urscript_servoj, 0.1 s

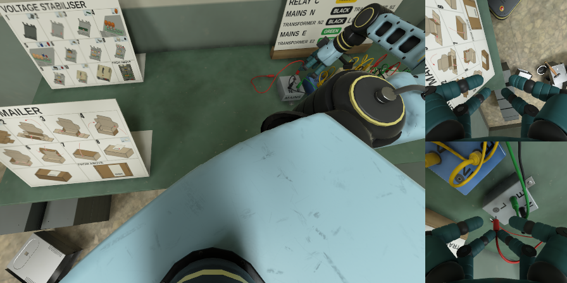R joints 98 122 -110 85 105 -66 -147, 247 -657 109, 33 11 -94, -27 96 2, 33, tips 19 -24 109, 19 24 109, -19 9 129, -19 -8 129. L joints 97 64 -75 98 97 -111 -13, 459 329 326, 0 0 -100, -67 74 0, 32, tips 19 24 109, 19 -24 109, -19 -17 131, -19 17 131. Torso joints 773. Base. Head -40 68. Camera 95 -38 598, 29 -24 -93, -64 -76 0
servoj([1.7157, 2.1264, -1.9113, 1.4751, 1.8273, -1.1542, -2.5742]) # right
rq_move(181) # right
set_thumb([0.019, -0.024, 0.109]) # right
set_index([0.019, 0.024, 0.109]) # right
set_middle([-0.019, 0.009, 0.129]) # right
set_ring([-0.019, -0.008, 0.129]) # right
servoj([1.6971, 1.1225, -1.3145, 1.7112, 1.6852, -1.9305, -0.2189]) # left
rq_move(182) # left
set_thumb([0.019, 0.024, 0.109]) # left
set_index([0.019, -0.024, 0.109]) # left
set_middle([-0.019, -0.017, 0.131]) # left
set_ring([-0.019, 0.017, 0.131]) # left
set_torso([0.773])
set_base([0.000, 0.000, 0.0000])
set_head([-0.7001, 1.1802])

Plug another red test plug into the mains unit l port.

servoj([1.7157, 2.1314, -1.9122, 1.4758, 1.8286, -1.1533, -2.5768]) # right
set_middle([-0.019, -0.006, 0.121]) # right
set_ring([-0.019, 0.006, 0.121]) # right
servoj([1.6979, 1.1246, -1.3139, 1.7148, 1.6857, -1.9308, -0.2174]) # left
set_middle([-0.019, -0.016, 0.131]) # left
set_ring([-0.019, 0.016, 0.131]) # left
set_base([0.000, 0.000, -0.0002])
